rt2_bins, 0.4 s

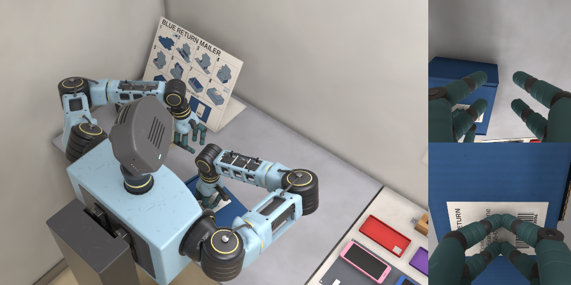R 323 31 90, -1 -1 -100, -98 18 1, 0, tips 19 -3 130, 19 7 131, -19 6 130, -19 -4 130. L 420 195 161, 5 -25 -97, 100 -1 6, 28, tips 19 22 131, 19 -22 131, -19 -22 131, -19 22 131. Base. Camera -309 -546 1410, 48 43 -77, 66 -75 0

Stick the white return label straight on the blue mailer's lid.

0 144 128 128 128 128 128 254 128 128 128 128 128 128 128 128 128 128 128 128 128 128 128 128 128 128 192 128 128 128 128 128 128 128 128 128 128 128 128 128 128 128
